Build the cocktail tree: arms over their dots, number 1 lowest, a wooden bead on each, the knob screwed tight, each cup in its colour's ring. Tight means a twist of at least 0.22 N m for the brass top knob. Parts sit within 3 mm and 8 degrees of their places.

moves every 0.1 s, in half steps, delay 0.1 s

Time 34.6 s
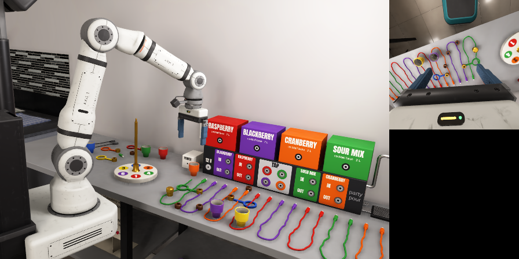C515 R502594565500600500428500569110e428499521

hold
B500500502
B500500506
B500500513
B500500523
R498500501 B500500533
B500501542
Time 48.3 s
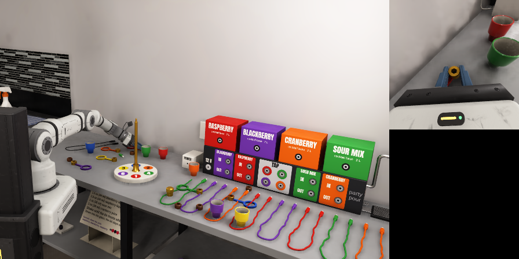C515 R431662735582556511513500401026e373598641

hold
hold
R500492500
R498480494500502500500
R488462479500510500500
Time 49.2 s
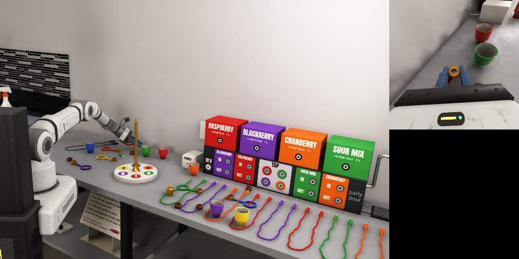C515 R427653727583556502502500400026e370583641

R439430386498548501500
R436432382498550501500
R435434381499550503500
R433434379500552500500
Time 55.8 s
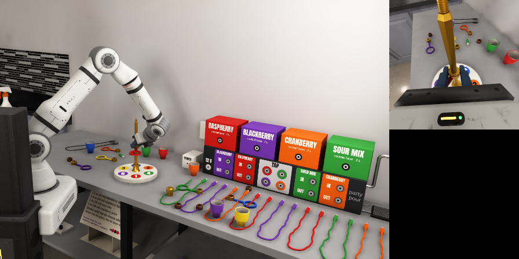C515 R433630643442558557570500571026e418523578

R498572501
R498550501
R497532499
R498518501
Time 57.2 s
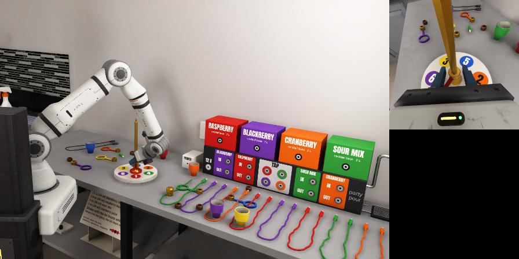C515 R433648643442559557570500572040e426534583

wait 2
R507492491
R517482481
R534468465
R549458447501502502510
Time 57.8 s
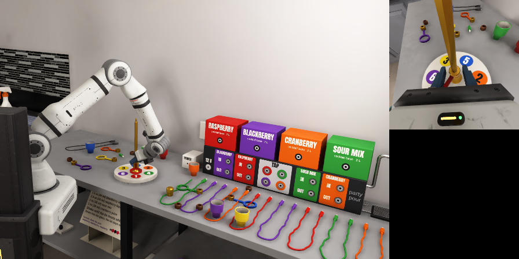C515 R435646641442559557570500572040e426533582

R565454425503504503500
R575456406506504506500
R580464394510506509500
R578472388510508509500
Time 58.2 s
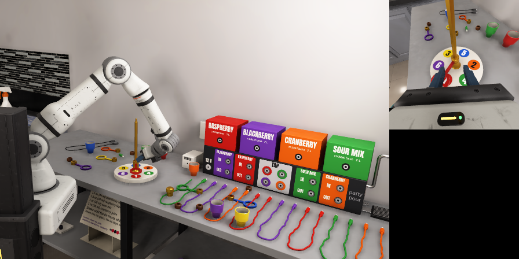C515 R447638628442556559572500570050e429530570

R577484387507508508500
R579496386506508504500
R579512386501508502500
R579522386497510497500
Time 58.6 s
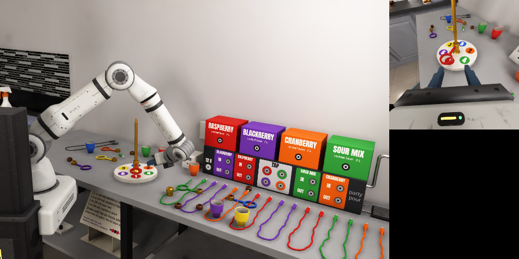C515 R463634605443550565575500566050e437534555

R578534388491508493500
R577544391485508488500
R573550399483508489500
R563548408483508489500
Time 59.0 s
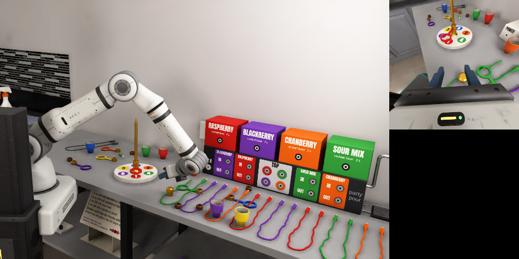C515 R479640582449555566579500561050e443541542

R548542431486506490500
R534532452489504493500
R522524473494502496500
R513518483497502497500
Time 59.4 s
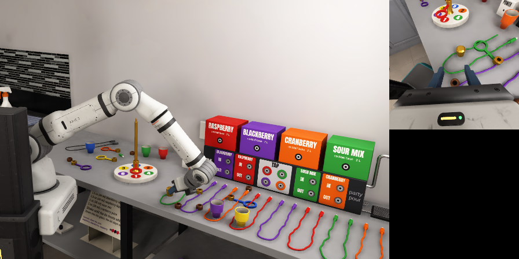C515 R489648567455564563582501557050e447548535

R506510492
R501506497497500499500
hold
hold
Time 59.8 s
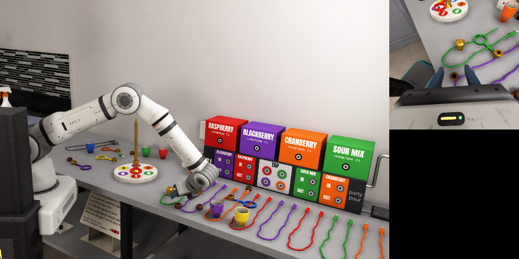C515 R491651564457565562582500557050e448549533

hold
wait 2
R498512501
R497524499502500499490
R497538497
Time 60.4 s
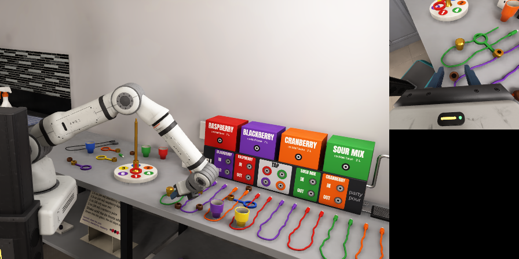C515 R491652564457566562582501557050e448550533

R497540497
R497536499
R500526500
R500516500
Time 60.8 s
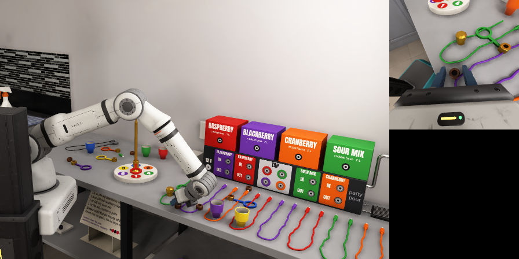C515 R490659564457565562582500557040e450555533

R500510500
hold
hold
hold
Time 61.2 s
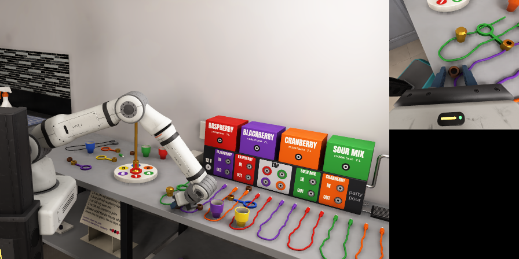C515 R490662564457565562582500557040e451556533

R500498500500500500460
hold
R500500500
hold
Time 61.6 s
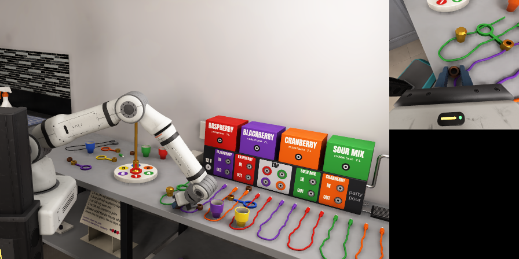C515 R490662564457565562582500557027e451556533

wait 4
R498494501
R497486503
R489474512
R479464526
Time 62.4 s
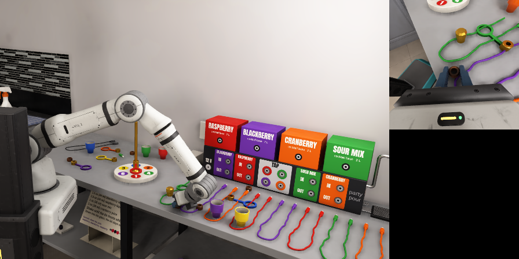C515 R490661564457565562582500557026e451555533

R467448545
R455436560
R445424572
R439418580
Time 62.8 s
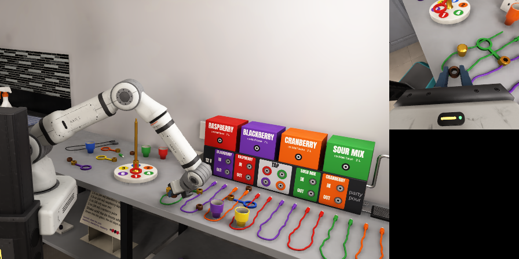C515 R484651572457565562582500557026e445545538

R438412583
R440412582
R440410582
R441412582
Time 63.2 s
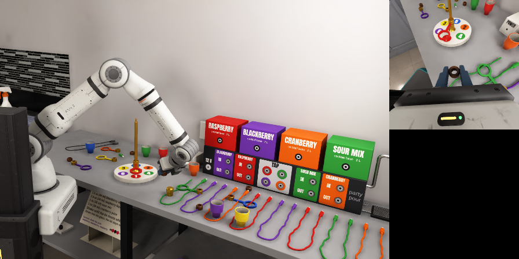C515 R472634588457566562582500557026e433528547

R443410581
R443410581
R443408581
R443408581
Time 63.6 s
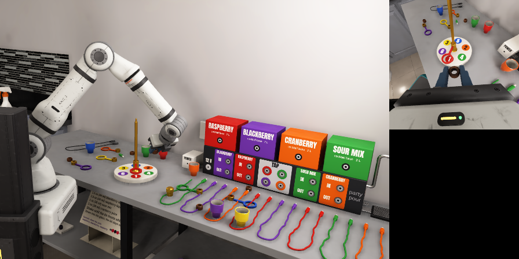C515 R460616605457566562582500557026e417515554

R445408580
R445412580
R450420575
R456432564
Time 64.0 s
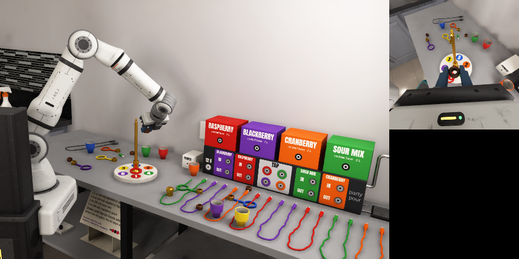C515 R449598621457566562582500557026e402507557

R470450547
R478466533
R486480522
R490486514
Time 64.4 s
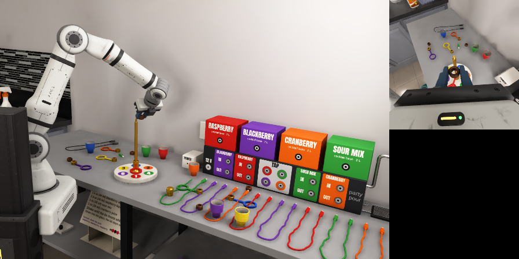C515 R441587632457566562582500557026e394504558

R494492508
hold
R499500503
hold
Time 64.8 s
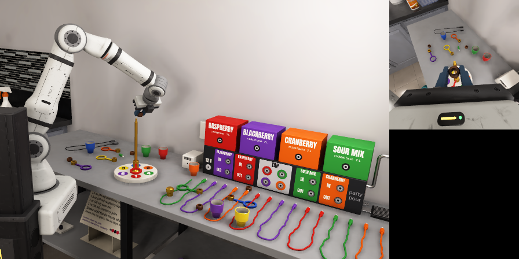C515 R440585634457565562582500557026e392503559

hold
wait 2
R493502511
R486502522
R476506536
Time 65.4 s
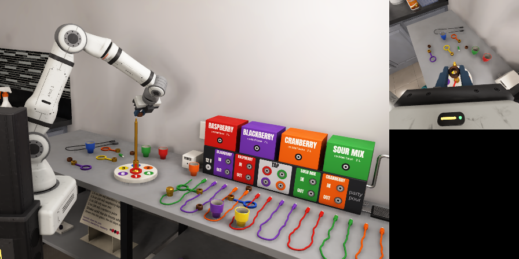C515 R439585635457565562582500557026e392503559

R474508541
R476510536
R486512522
R494516508
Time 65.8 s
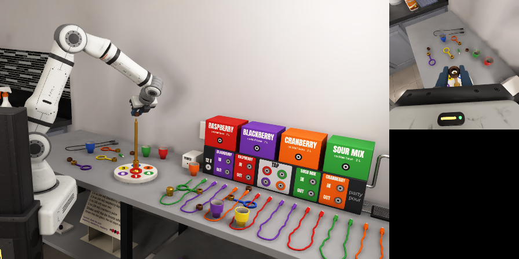C515 R434587642457566562582500557026e391503561

R499522503
R498524501
R500524500
R500524500
